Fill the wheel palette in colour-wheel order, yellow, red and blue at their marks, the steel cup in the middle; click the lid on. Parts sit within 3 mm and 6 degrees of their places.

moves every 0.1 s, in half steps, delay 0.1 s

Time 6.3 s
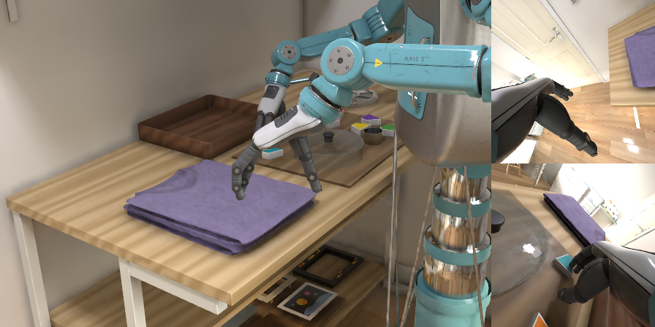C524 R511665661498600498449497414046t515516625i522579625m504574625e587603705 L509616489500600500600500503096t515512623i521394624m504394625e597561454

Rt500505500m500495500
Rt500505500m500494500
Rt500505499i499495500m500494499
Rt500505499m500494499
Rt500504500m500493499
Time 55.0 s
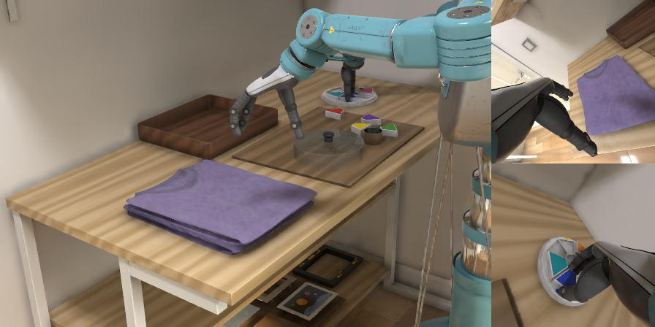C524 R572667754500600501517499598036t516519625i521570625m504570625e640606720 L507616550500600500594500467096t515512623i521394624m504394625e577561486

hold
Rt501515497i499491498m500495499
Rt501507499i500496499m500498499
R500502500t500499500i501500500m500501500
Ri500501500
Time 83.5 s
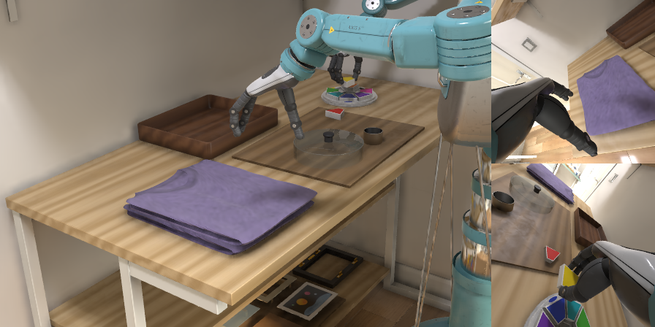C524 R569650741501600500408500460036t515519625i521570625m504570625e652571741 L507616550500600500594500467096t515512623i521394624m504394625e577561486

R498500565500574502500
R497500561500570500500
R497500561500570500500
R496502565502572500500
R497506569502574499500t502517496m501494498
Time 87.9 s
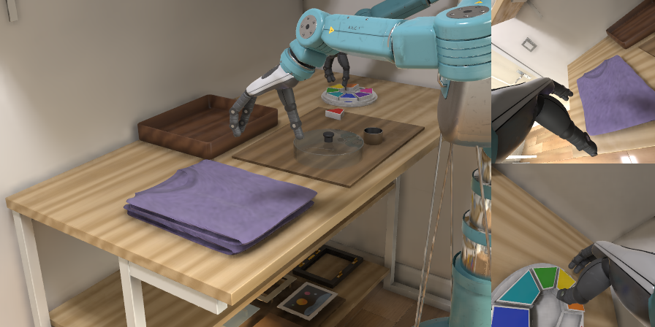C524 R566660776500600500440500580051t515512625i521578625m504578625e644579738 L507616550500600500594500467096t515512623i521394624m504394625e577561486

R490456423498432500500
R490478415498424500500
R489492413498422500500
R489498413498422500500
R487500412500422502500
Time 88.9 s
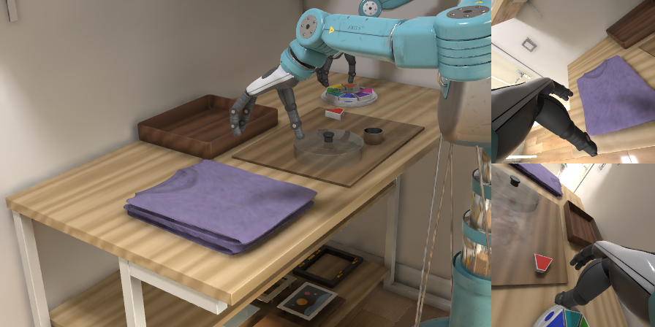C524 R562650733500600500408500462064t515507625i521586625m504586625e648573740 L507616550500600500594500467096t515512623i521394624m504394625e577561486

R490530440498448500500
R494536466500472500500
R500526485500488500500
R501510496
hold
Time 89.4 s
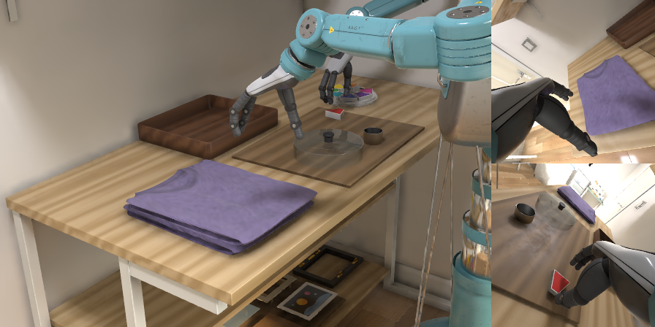C524 R560657719500600500431500428064t515507625i521586625m504586625e639579737 L507616550500600500594500467096t515512623i521394624m504394625e577561486

hold
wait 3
R500520500t500505500i500495500m500495500
R500538500
R500542500i500495500m500495500
R501536502t500504500i500495500m500495500
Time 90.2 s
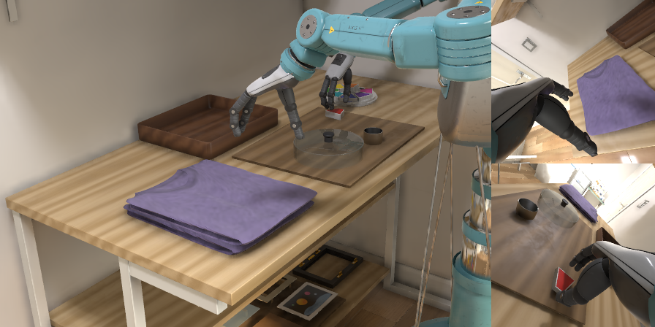C524 R560662719500600500431500428056t515511625i521582625m504582625e638582736 L507616550500600500594500467096t515512623i521394624m504394625e577561486

R502526500t500504500i500495500m500495500
R500516500t500504500i500495500m500495500
Rt500504500i500495500m500495500
Rt500504500i500495500m500495500
Rt500504500i500495500m500495500
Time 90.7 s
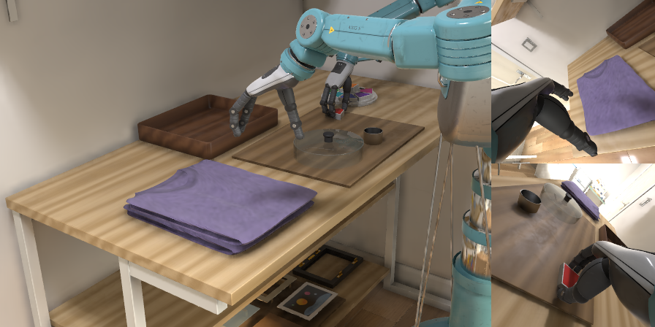C524 R560667719500600500431500428043t516516625i521574626m505574625e637585735 L507616550500600500594500467096t515512623i521394624m504394625e577561486

Rt500505500i500495500m500495500
Rt499500500i500494500m500495500
Rt500504499i500498499m500499499
R500502500t500511498i499495498m500498499
Rt501518497i499493498m500497499
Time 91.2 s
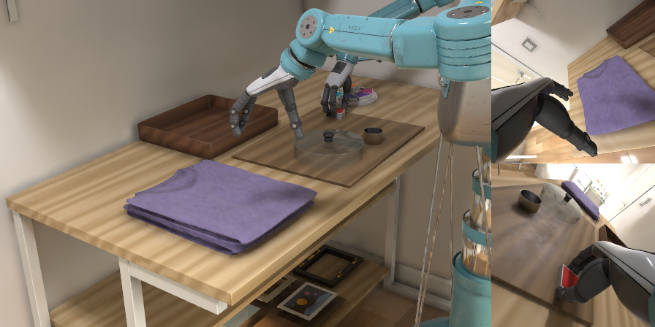C524 R560667719500600500431500428038t515517625i521570625m505570625e637585735 L507616550500600500594500467096t515512623i521394624m504394625e577561486

Rt501517497i499491498m500495499
Rt501517497i500489498m500494498
R500496500
R500474500
R501448502500504500500
R509434515500526500500
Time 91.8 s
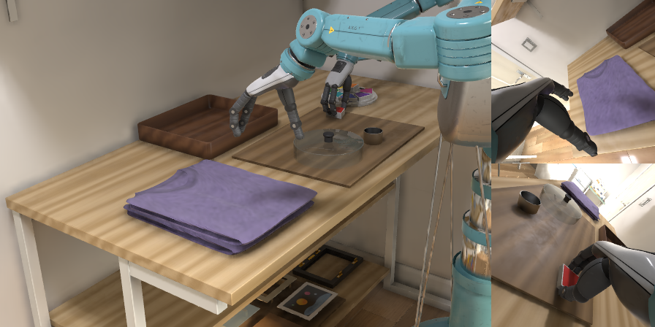C524 R560665719500600500431500428036t515519624i521570625m504570625e637584735 L507616550500600500594500467096t515512623i521394624m504394625e577561486

R514434528500550500500
R517452537500564500500
R519472538498570500500
R519486538498570501500
R519492538498568501500e541490500
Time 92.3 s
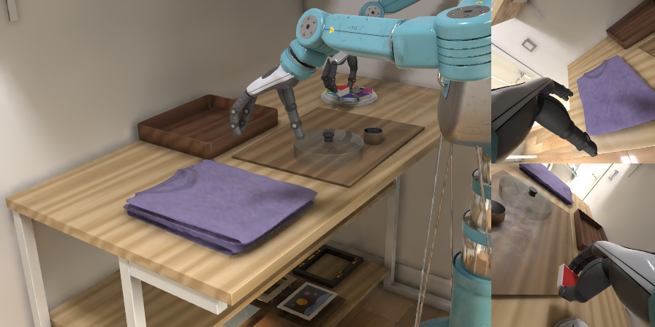C524 R564651727501600500406501465036t515519624i521570625m504570625e650572740 L507616550500600500594500467096t515512623i521394624m504394625e577561486

R521496538500570500500
R521496540500572500500
R518496542500574500500
R520500542500574500500
R520500542502576500500
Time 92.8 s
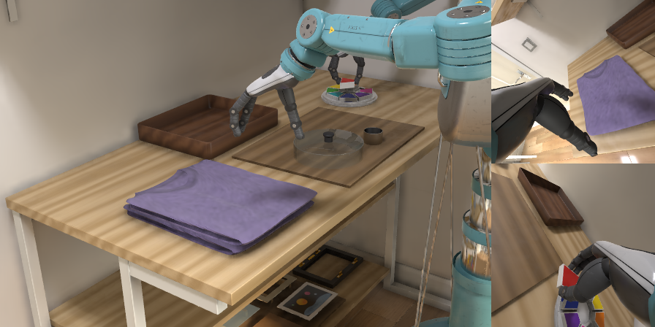C524 R569650737500600499405500530036t515519624i521570625m504570625e658571740 L507616550500600500594500467096t515512623i521394624m504394625e577561486

R520500542500576500500
R520500542500576500500
R520500542500576500500
R521500540500576500500
R521502540500574498500
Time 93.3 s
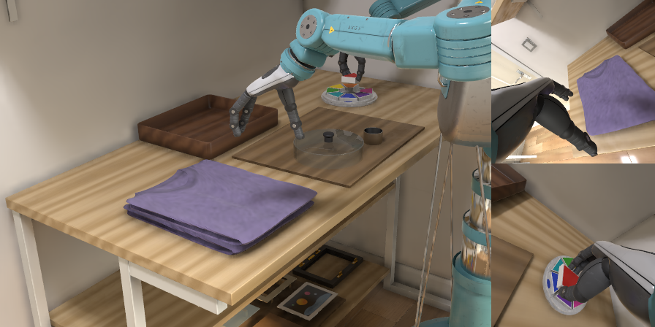C524 R574650749499600500447500585036t515519624i521570625m504570625e656575739 L507616550500600500594500467096t515512623i521394624m504394625e577561486

R520502542500574498500
R520502542500576498500t502517497
R521502540500576498500e459524492
R521502540500576500500e454518493
R521506540500574500500e453516490
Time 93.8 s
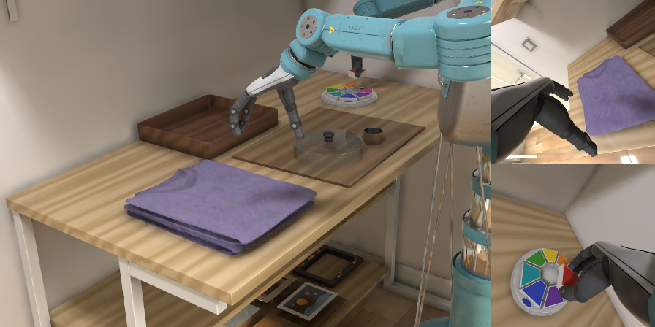C524 R580650761500600500514500599036t515519624i521570625m504570625e648582737 L507616550500600500594500467096t515512623i521394624m504394625e577561486

R520508542500574498500e450518487
R520514542500574498500e445522482
R519524540500572500500e439522479
R514536528500554500500
R509548513502526499500
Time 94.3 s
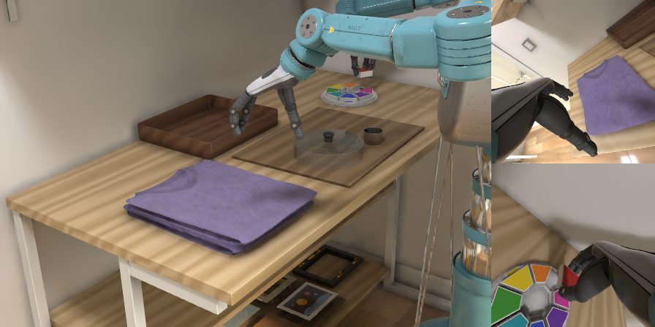C524 R585653772500600500575500567036t516519624i521570625m504570625e634587733 L507616550500600500594500467096t515512623i521394624m504394625e577561486

R503542505502508499500
R500524502
R500508500
hold
hold
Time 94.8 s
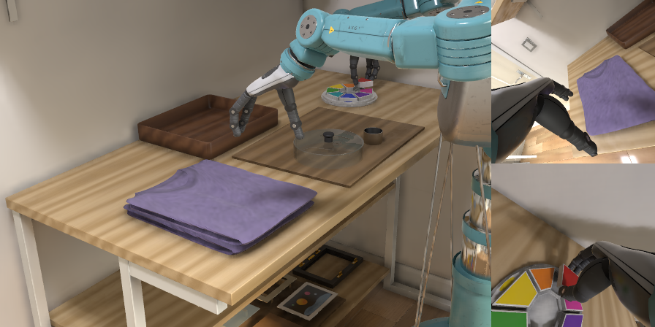C524 R586662774500600500582499557036t516519624i521570625m504570625e628591729 L507616550500600500594500467096t515512623i521394624m504394625e577561486

hold
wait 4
R498500501
R496502501503500497500
R496506499506500493500
R498508500506500491500
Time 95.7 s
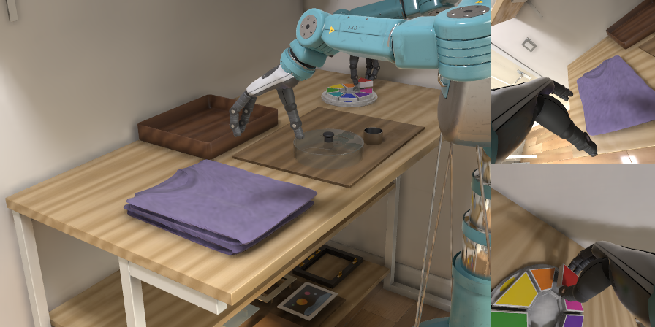C524 R586662774501600501582498557036t516519624i521570625m504570625e627591729 L507616550500600500594500467096t515512623i521394624m504394625e577561486

R500510500506500491500
R498512500506500493500
R498512500
R497510497
R497506497
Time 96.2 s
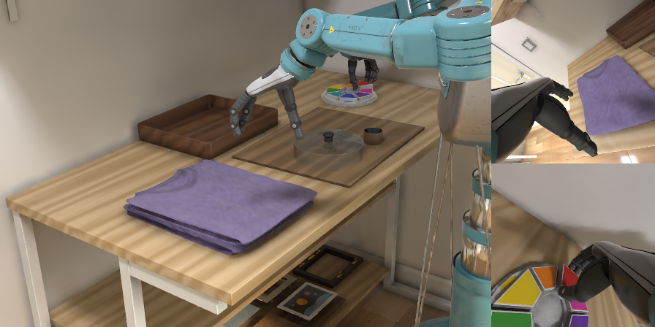C524 R586665774507600506582490557036t516519624i521570625m504570625e622592725 L507616550500600500594500467096t515512623i521394624m504394625e577561486

R495506497
R497506497498500501500
R500506500495500505500
R503508503493500511500
R505508503493500513500
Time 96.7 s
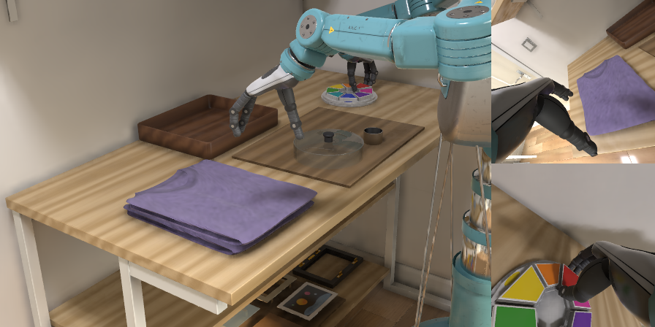C524 R585666773506600504582493557036t516519624i521570626m504570625e621593725 L507616550500600500594500467096t515512623i521394624m504394625e577561486

R503504503494500509500
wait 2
Rt501512498i500492498m500496499
R500500500t500503500i500498500m500499500
Rt500499500i500501500m500501500
Rt500499500i500502500m500502500
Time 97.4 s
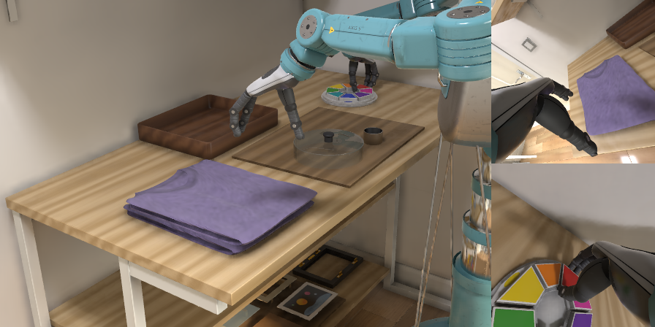C524 R586667774500600500582500557037t515518625i521570626m504571625e624593727 L507616550500600500594500467096t515512623i521394624m504394625e577561486

R500496500t500499500i500502500m500502500
R500490500t500498500i500503500m500503500
R500466500t500495500i500507500m500506500
R501444496500496500500t500490500i500512500m500511500
R498438475500476500500t500486500i500516500m500515500
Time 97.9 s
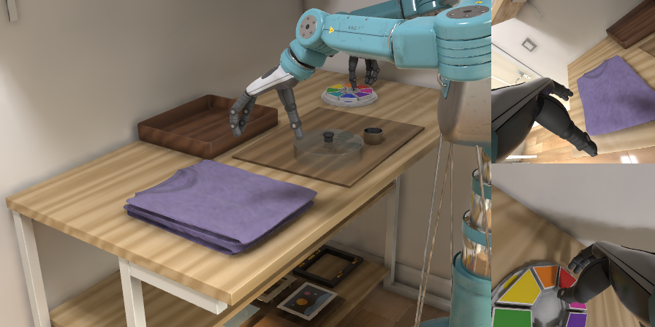C524 R586662774500600500582500557048t515514625i521577626m504577625e626592728 L507616550500600500594500467096t515512623i521394624m504394625e577561486

R496442451500452500500t500490500m500512500e572470535
R496456435500436500500
R494476424498426500500
R493490420498422500500
R493498420498420500500
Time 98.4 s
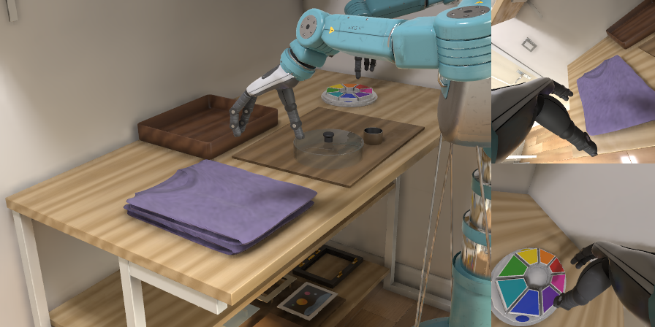C524 R585650759499600501542499591073t515502625i521590626m504590626e643584736 L507616550500600500594500467096t515512623i521394624m504394625e577561486

R491502419498420500500
R491502419498422500500
R493500420498422500500
R493500420498420500500
R493502420500420500500
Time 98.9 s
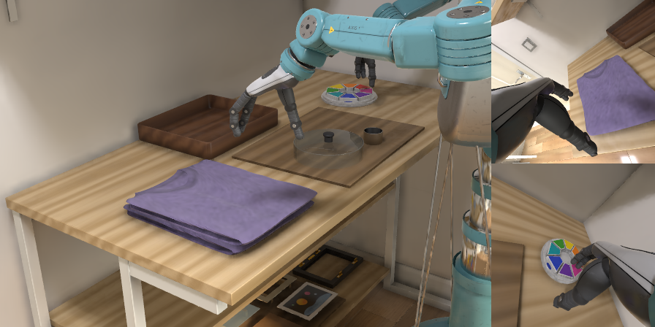C524 R583650737500600500470500595073t515502625i521590626m504590626e655579738 L507616550500600500594500467096t515512623i521394624m504394625e577561486

R493502422500422500500
R493500422498422500500
R493500422498422500500
R493500422498422501500e507480504
R493502422498422501500
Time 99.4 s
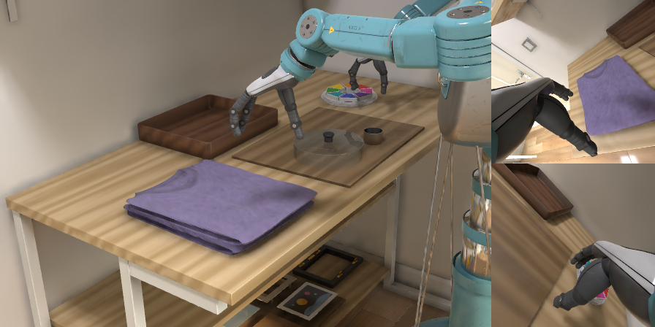C524 R582650715500600501413500550073t515502625i521590626m504590626e660574739 L507616550500600500594500467096t515512623i521394624m504394625e577561486

R493500422498422500500
R491500421498422500500
R491500421500420500500
R491500421500420500500
R491500421498422500500
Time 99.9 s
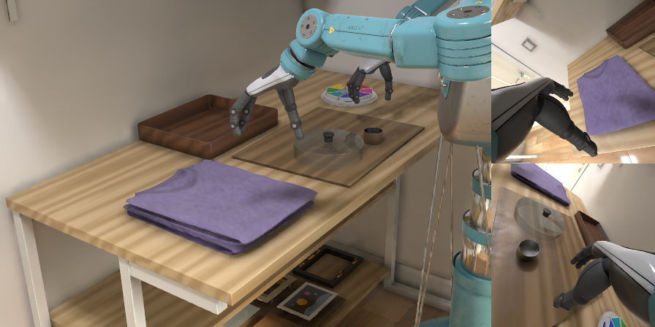C524 R580650694500600501402500478073t515502625i521590626m504590626e658573739 L507616550500600500594500467096t515512623i521394624m504394625e577561486

R490500423498422500500
R490502423498422500500
R490504423500422500500e423512495
R493510436500436500500
R497518456500456500500
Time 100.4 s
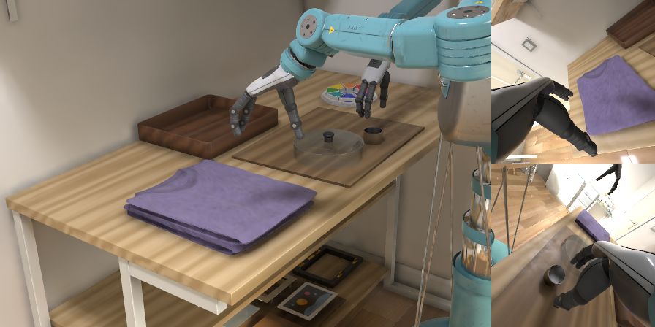C524 R578651673500600500441500419073t515502625i521590626m504590626e643577738 L507616550500600500594500467096t515512623i521394624m504394625e577561486

R500516475498476500500
R500508492498490500500
hold
hold
hold
R502518500t500502500i500497500m500496500
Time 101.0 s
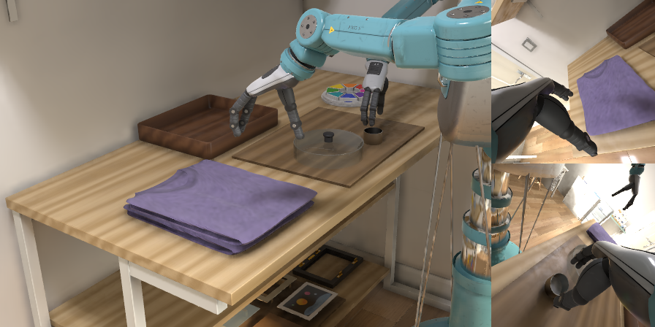C524 R578654668500600499455500411073t515502625i521590626m504590626e635580736 L507616550500600500594500467096t515512623i521394624m504394625e577561486

R502538500t500503500i500496500m500495500
R502542500t500503500m500495500
R500536500t500503500i500496500m500495500
R500526500t500503500i500496500m500495500
R500516500t500503500i500496500m500495500
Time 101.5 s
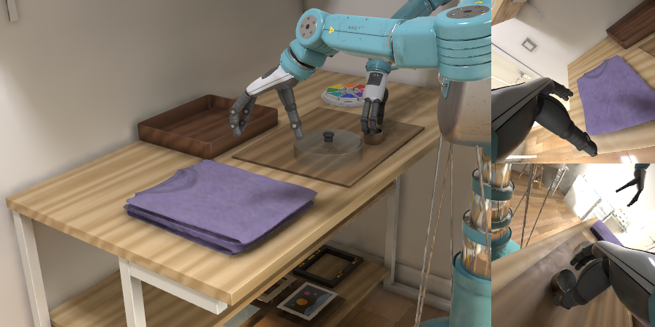C524 R578662668500600499455500411065t515505625i521586626m504585626e635583735 L507616550500600500594500467096t515512623i521394624m504394625e577561486

R502508500t500503500i500496500m500495500
Rt500504500i500495500m500495500
R500500502i500495500m500495500
Rt500504500i500495500m500494500
Rt500504500i500495500m500494500
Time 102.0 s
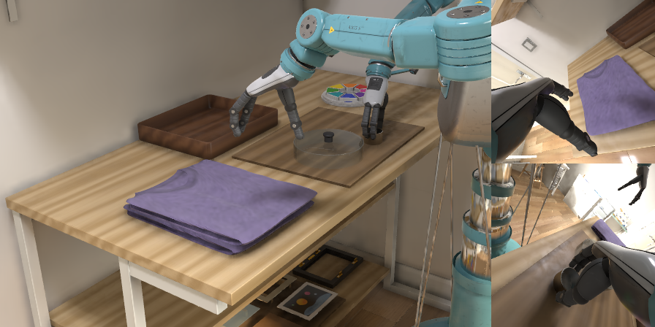C524 R578664668500600499455500411053t515510625i521579626m504577626e635584734 L507616550500600500594500467096t515512623i521394624m504394625e577561486

Rt500504500i500494500m500494500
Rt499500500i500494500m500499500
Ri500494500
Rt500501499i500499499m500498499
Rt501508499i500496499m500496499
